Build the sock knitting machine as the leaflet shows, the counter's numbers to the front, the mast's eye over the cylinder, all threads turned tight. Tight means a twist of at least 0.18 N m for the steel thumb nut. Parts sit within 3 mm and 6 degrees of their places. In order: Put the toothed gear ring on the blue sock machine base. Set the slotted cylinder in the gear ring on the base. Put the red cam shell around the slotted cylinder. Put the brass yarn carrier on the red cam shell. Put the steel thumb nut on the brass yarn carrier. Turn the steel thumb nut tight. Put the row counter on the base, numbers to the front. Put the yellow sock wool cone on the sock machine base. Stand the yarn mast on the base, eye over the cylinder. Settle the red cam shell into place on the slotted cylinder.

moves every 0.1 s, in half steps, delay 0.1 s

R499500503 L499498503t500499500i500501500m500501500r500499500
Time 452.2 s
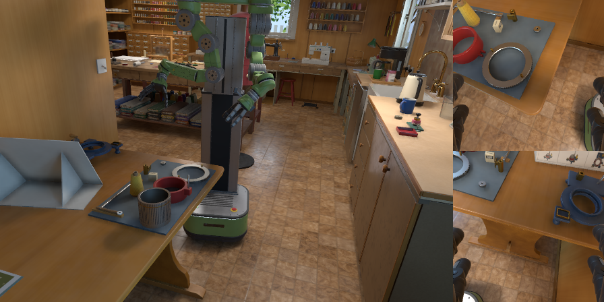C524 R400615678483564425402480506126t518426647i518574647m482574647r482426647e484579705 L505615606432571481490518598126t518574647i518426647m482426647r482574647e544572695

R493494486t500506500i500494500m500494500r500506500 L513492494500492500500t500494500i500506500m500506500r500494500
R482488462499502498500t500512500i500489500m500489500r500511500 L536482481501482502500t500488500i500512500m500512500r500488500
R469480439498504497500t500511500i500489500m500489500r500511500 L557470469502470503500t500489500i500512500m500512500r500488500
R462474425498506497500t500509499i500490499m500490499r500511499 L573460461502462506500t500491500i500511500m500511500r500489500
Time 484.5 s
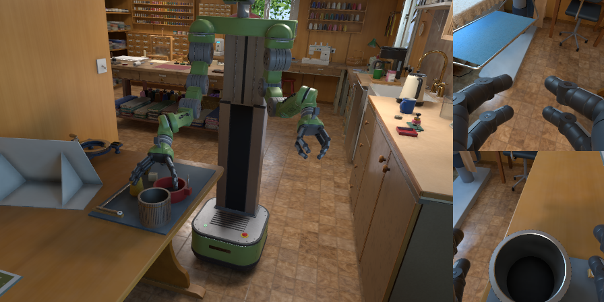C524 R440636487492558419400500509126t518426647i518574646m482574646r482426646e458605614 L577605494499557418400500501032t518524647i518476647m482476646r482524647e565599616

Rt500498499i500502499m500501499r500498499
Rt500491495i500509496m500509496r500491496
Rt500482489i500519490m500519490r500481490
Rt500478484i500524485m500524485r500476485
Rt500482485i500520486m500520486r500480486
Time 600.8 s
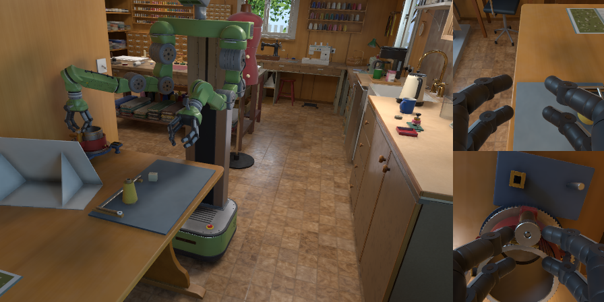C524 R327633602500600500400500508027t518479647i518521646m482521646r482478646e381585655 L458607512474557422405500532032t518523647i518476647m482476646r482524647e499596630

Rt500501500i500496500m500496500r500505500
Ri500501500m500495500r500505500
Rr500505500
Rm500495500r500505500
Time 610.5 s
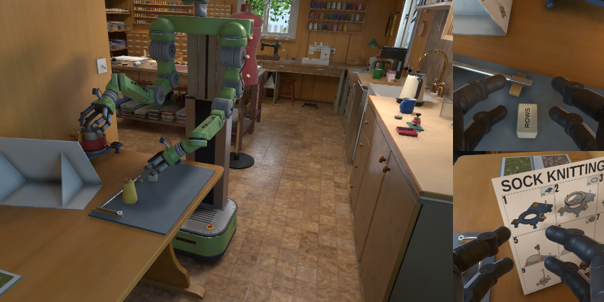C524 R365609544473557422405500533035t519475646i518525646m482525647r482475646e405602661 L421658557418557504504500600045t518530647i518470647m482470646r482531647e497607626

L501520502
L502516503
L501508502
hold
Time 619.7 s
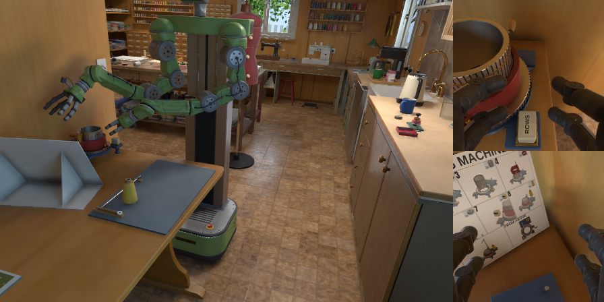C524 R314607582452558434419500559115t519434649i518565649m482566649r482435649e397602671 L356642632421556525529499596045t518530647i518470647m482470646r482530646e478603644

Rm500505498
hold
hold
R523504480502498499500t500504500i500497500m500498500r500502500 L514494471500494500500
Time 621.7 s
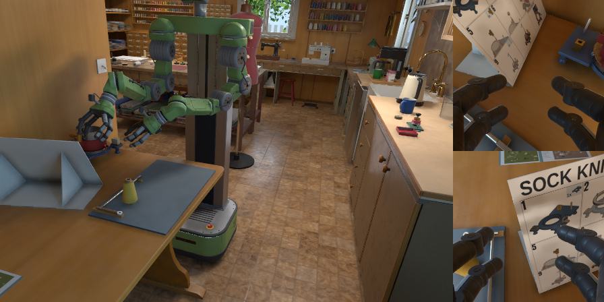C524 R373613529476571434406500534066t519458647i518540647m482539647r482461647e404593643 L400627562420556477472499596045t518530647i518470647m482470646r482530646e495600638

R595514451508486497500 L585476429500478500500
R594520454508484497500r500499500 L587476432500478500500
R594528457508484497500 L587476435499478498500
R587544464509484496500 L589478438499478498500
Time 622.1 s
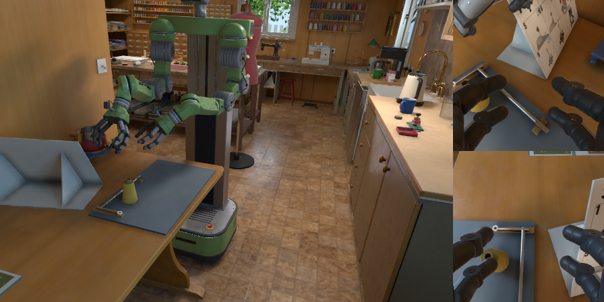C524 R392617519484575436403499525070t519457647i518543647m482543647r482457646e409589635 L417623546425556466458499591045t518530647i518470647m482470646r482530646e498600637

R579554467509482496500 L591478442499478498500
R561568476509482499500 L594478447500476500500
R543576486509484499500 L595476448499476498500
R524570493506486498500 L596478453499476498500
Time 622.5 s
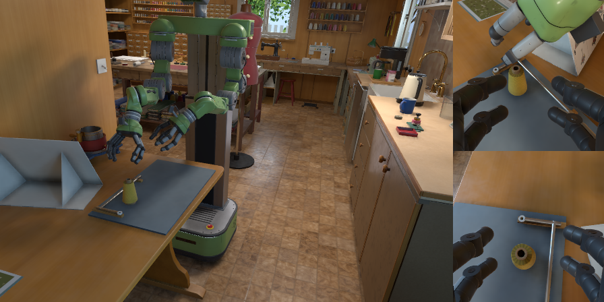C524 R408630513492580441401499513070t519457647i518543646m482543647r482457646e413587627 L437619534431556454444499583045t518530647i518470647m482470646r482530646e501598636

R509550499503490498500 L598478456499476498500
R499528503 L600478460500476500500
R499508503 L602478461500476500500
L602480466499476498500
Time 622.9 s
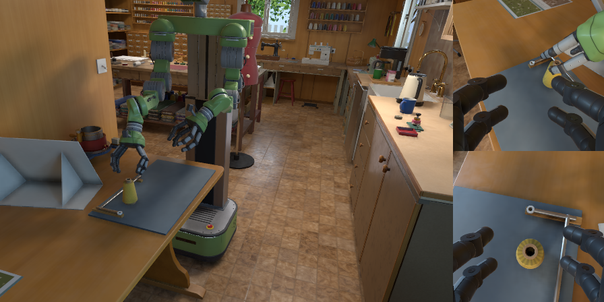C524 R410639512496582443400500507070t519457647i518543646m482543647r482457646e413588625 L458614524440556444431499573045t518530647i518470647m482470646r482530646e504597635

L604480469499474498500
L605480471499474498500
L605480473502474499500
L605482478502472499500
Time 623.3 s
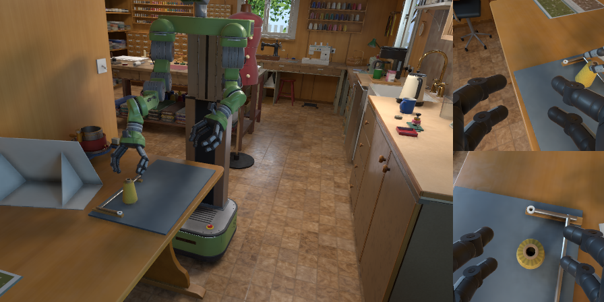C524 R410639512496582443400500507070t519457647i518543646m482543647r482457646e413588625 L480611517451556434420500560045t518530647i518470647m482470646r482530646e508596634

L607482479499470498500
L607484484499468498500
L607484487499464498500
L602488487500460500500
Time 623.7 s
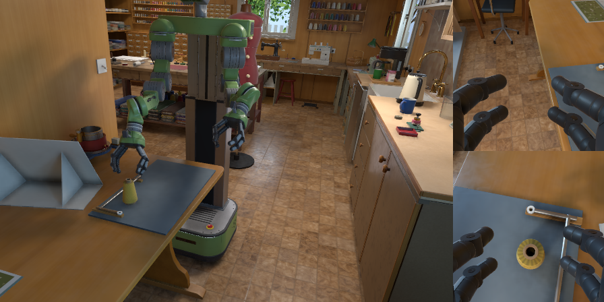C524 R410639512496582443400500507070t519457647i518543646m482543647r482457646e413588625 L502607513466557425409500542045t518530647i518470647m482470646r482530646e511594633

L593492491502456499500
L572500496501452497500
L547506498501454497500
L522504500499470498500
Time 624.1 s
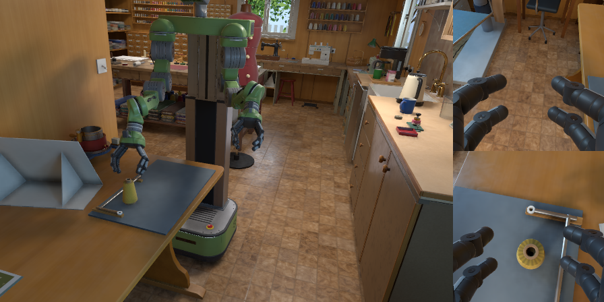C524 R410639512496582443400500507070t519457647i518543646m482543647r482457646e413588625 L521607511490558419401500512045t518530647i518470647m482470646r482530646e512594633

hold
L498498504499496498500
hold
hold
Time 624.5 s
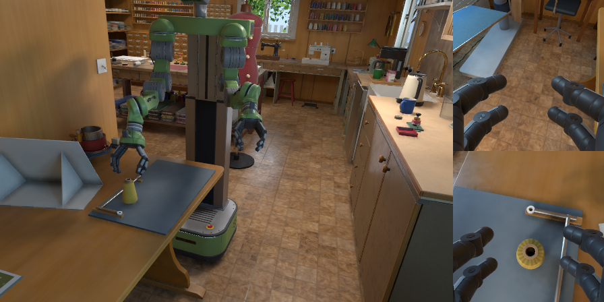C524 R410639512496582443400500507070t519457647i518543646m482543647r482457646e413588625 L523607510498557418400500502045t518530647i518470647m482470646r482530646e511594634

hold
hold
R498498504 L497498502
R495498503 L495498503
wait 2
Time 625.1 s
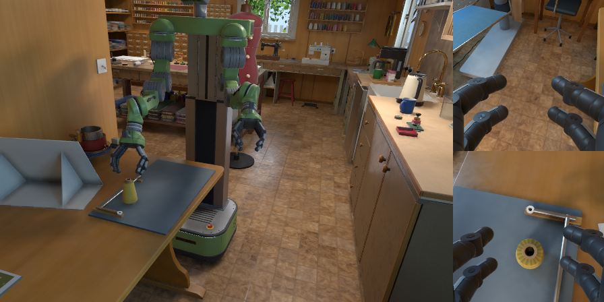C524 R410639512496582443400500507070t519457647i518543646m482543647r482457646e413588625 L522607510499557418400501502045t518530647i518470647m482470646r482530646e511594635

L498498504
hold
R499504503e499490496 Le500490500
R499520503500498500500e498494497
R499536503e498504497
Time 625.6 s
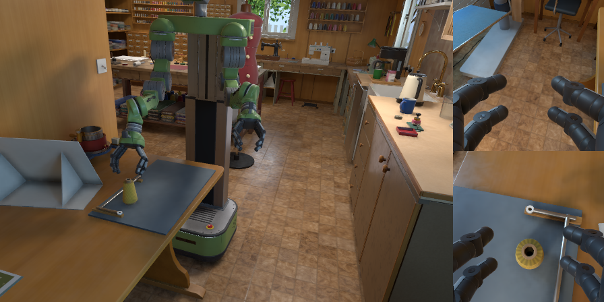C524 R410640512496582443400500507070t519457647i518543646m482543647r482457646e413588625 L522607510499557418400501502045t518530647i518470647m482470646r482530646e511594635

R498550504e498518497 Le501502497
R498550501
R499546503
R501540504
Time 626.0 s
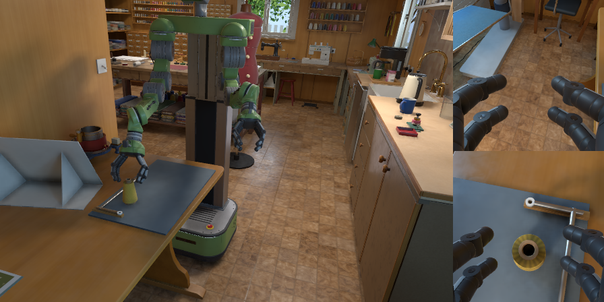C524 R410650512496582443400500507070t519457647i518543646m482543647r482457646e413590625 L522607510499557418400501502045t518530647i518470647m482470646r482530646e511593635

R501532504
R498526504
R499520503
R499514503
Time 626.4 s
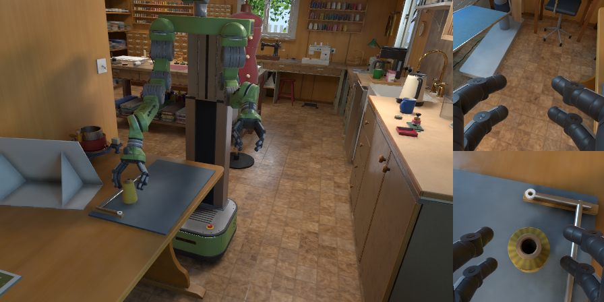C524 R410656512496582443400500507070t519457647i518543646m482543647r482457646e413592624 L522607511499557418400501502045t518530647i518470647m482470646r482530646e511593635

R499506503
hold
hold
hold
Rt500505500i500495500m500496500r500505500
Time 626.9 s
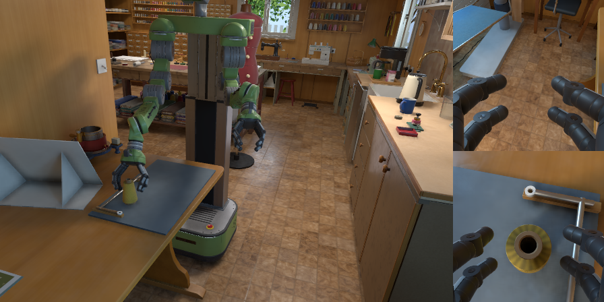C524 R410658512496582443400500507070t519457647i518543646m482543647r482457646e413592624 L522607511499557418400501502045t518530647i518470647m482470646r482530646e511593635

Rm500495500
Rt500505500i500495500r500505500
Rt500505500i500495500m500495500r500505500
Rt500505500i500495500m500495500r500505500
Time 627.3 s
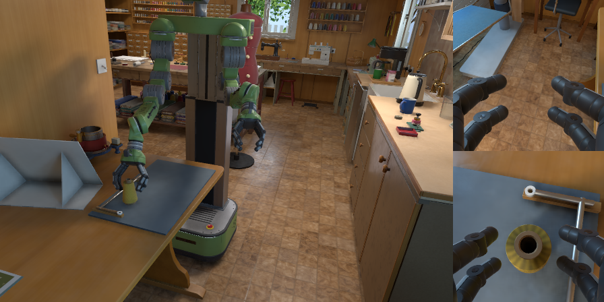C524 R410658512496582443400500507060t519462647i518538646m482538647r482462647e413592624 L522607511499557418400501502045t518530647i518470647m482470646r482530646e511593635

Rt500505500i500495500m500495500r500505500
Rt500505500i500495500m500495500r500505500
Rt500505500i500495500m500495500r500505500
Rt500505500i500495500m500494500r500505500
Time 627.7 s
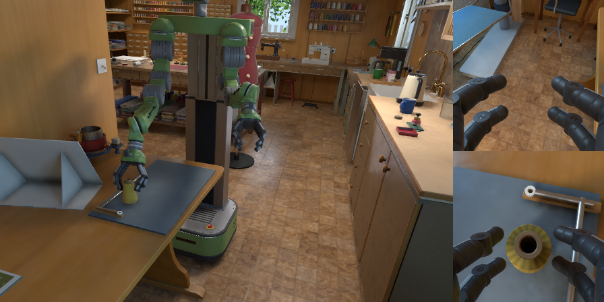C524 R410658512496582443400500507048t519469647i518533647m482533647r482468647e413592624 L522607511499557418400501502045t518530647i518470647m482470646r482530646e511593635

Rt500505500i500495500m500494500r500505500
Rt500505500i500495500m500494500r500505500
Rt500505500i500495500m500494500r500505500
Rt500505500i500495500m500494500r500505500
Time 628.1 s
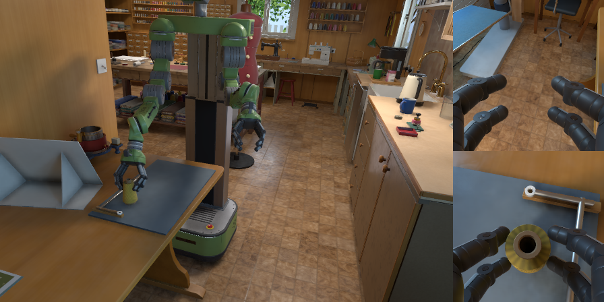C524 R410658512496582443400500507036t519475647i518527647m482527647r482473647e413592624 L522607511499557418400501502045t518530647i518470647m482470646r482530646e511593635

Rt500505500i500495500m500499499r500501500
Rt499500500i500495500
Rt500503499i500496499m500493498r500505499
Rt500510497i500487496m500483496r500515496
Rt500514495i500483494m500479494r500520494
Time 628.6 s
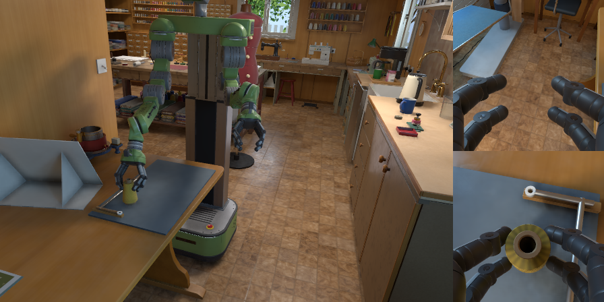C524 R410658512496582443400500507030t518477647i518523647m482525647r482474647e413592624 L522607511499557418400501502045t518530647i518470647m482470646r482530646e511593635

hold
Rt500513495i500483494m500480493r500519493
Rm500479493
hold
hold
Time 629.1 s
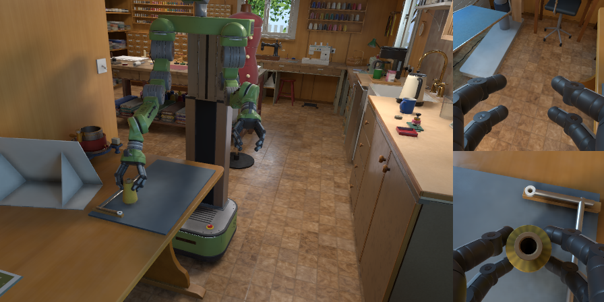C524 R410658512496582443400500507028t519479646i518522646m482525647r482476646e413592624 L522607511499557418400501502045t518530647i518470647m482470646r482530646e511593635

R499484503
R499468503
R498446501500502500500
R499428503500506500500
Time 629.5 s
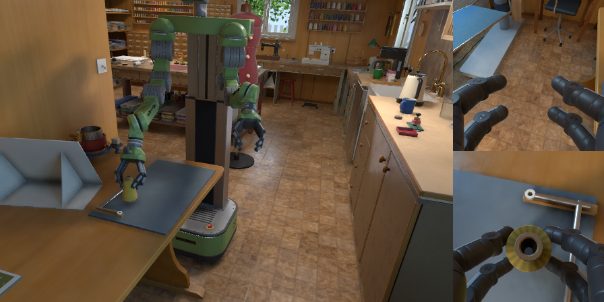C524 R410654512496582443400500507027t519479646i518522646m482524647r482476646e413592624 L522608510499557418400501502045t518530647i518470647m482470646r482530646e511593635

R497408502500508500500t500514495i500480492m500477492r500521492
R493396504500510500500t500515494i500478491m500474490r500524491
R489388505500512500500t499517493i500476490m500473489r500526490
R484390508502514499500m500473490
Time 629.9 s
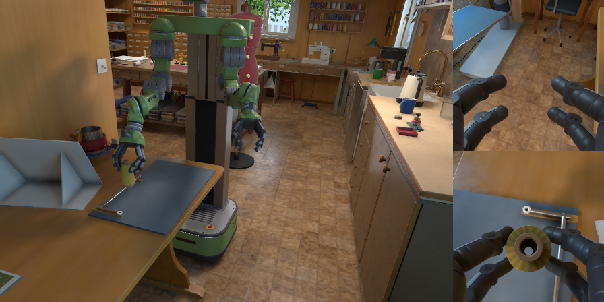C524 R409636512493582443401500512027t519479646i518522646m482524647r482476646e414587625 L522607511499557418400501502045t518530647i518470647m482470646r482530646e511593635

R475392509502518499500t499516494
R464396512500520500500t500516494
R452402518501524502500
R439410524503526501500
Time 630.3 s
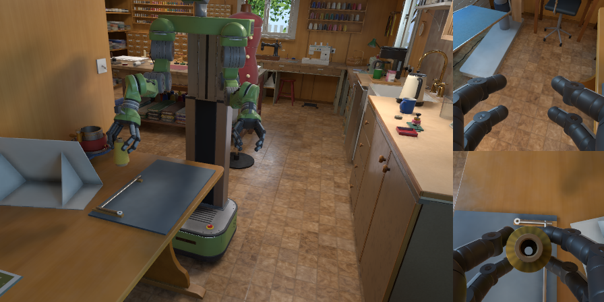C524 R403615514486582444403500525027t519479646i518522646m482524647r482476646e413578625 L522608510498557418400501502045t518530647i518470647m482470646r482530646e511593635

R428422529502530499500
R421432533500532500500
R424434534501530502500
R433434530503526501500
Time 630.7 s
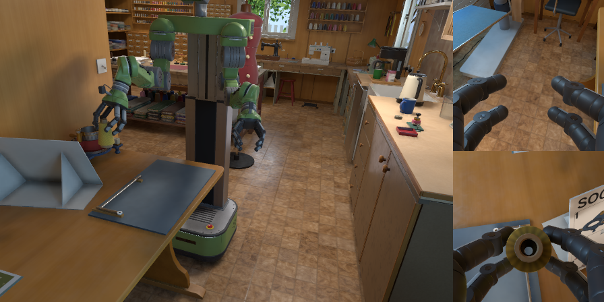C524 R389599519475582449410500544027t519479646i518522646m482524647r482476646e410571625 L522607511498557418400501502045t518530647i518470647m482470646r482530646e511593635

R452440522502520499500
R469454516500514500500
R485472510
R494490506501504502500
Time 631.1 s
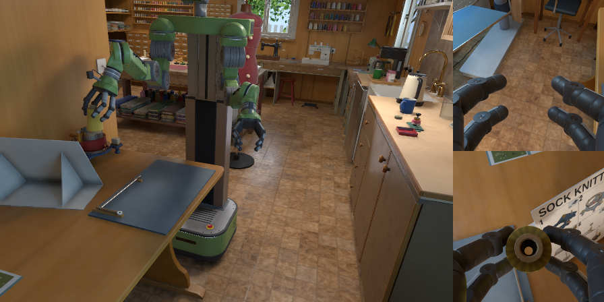C524 R379589523469583453416500555027t519479646i518522646m482524647r482476646e407564625 L522607511499557418400501502045t518530647i518470647m482470646r482530646e511593635

hold
hold
B500500499
B500500492
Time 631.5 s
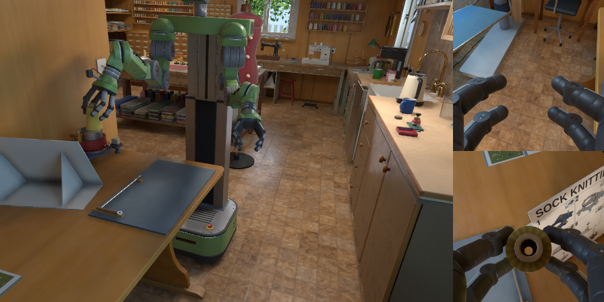C524 R379588523468583454417499556027t519479646i518522646m482524647r482476646e407564625 L522607511499557418400501502045t518530647i518470647m482470646r482530646e511593635

B500500479
B500500464
B500500450
B500500438
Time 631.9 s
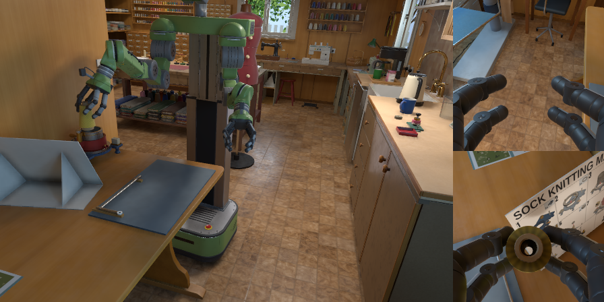C524 R368588530464583456421499562027t519479646i518522646m482524647r482476646e404564628 L510608507493557418400500509045t518530647i518470647m482470646r482530646e508593633

B500500429
B500500425
B500500423
B500500425
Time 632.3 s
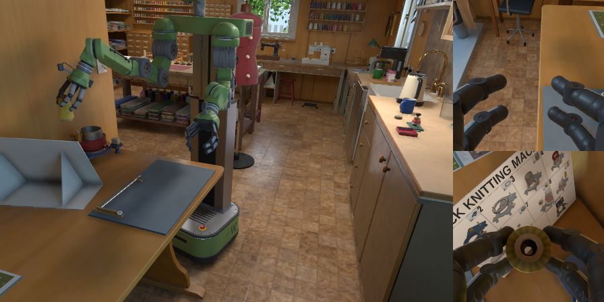C524 R338588553457583464435499576027t519479646i518522646m482524647r482476646e393564641 L472607502477557422404501529045t518530647i518470647m482470646r482530646e496593626

B500500430
B500500439
B500500450
B500500463
